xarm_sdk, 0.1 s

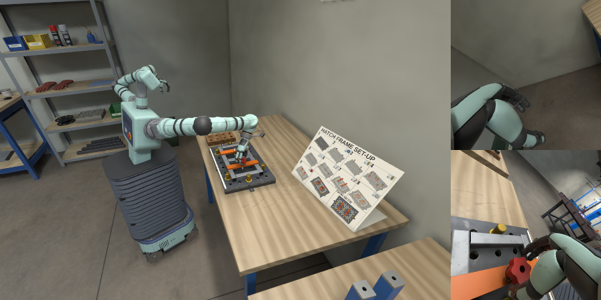R 411 -551 68, 1 0 -100, -94 -33 -1, 53, tips 9 7 104, 19 73 106, 3 73 105. L 366 379 237, -1 0 -100, -94 -34 1, 45, tips 12 -10 105, 18 -68 105, 4 -68 105. Base. Camera -190 -1317 762, 45 71 -54, 82 -57 -5
right.set_servo_cartesian([411.4, -550.7, 68.2, -179.5, 0.0, -70.6])
right.set_gripper_position(559)
right.move_thumb(8.5, 7.2, 104.2)
right.move_index(19.0, 72.5, 105.6)
right.move_middle(2.9, 73.0, 105.2)
left.set_servo_cartesian([365.6, 378.5, 236.8, 179.4, 0.0, -70.2])
left.set_gripper_position(474)
left.move_thumb(12.4, -10.3, 104.8)
left.move_index(17.8, -67.7, 105.0)
left.move_middle(3.6, -68.0, 105.2)
base.move(0.0, 0.0, 0.0)

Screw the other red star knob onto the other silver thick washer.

right.set_servo_cartesian([411.2, -550.7, 94.4, -179.5, 0.1, -70.7])
right.set_gripper_position(547)
right.move_thumb(11.9, 6.8, 104.4)
right.move_index(18.2, 71.1, 105.5)
right.move_middle(3.0, 71.4, 105.2)
left.set_servo_cartesian([365.6, 378.4, 236.9, 179.3, 0.0, -70.2])
left.set_gripper_position(476)
left.move_thumb(12.6, -9.6, 104.7)
left.move_index(17.7, -67.5, 105.8)
left.move_middle(3.6, -67.4, 105.2)
base.move(-0.2, 0.1, 0.0)
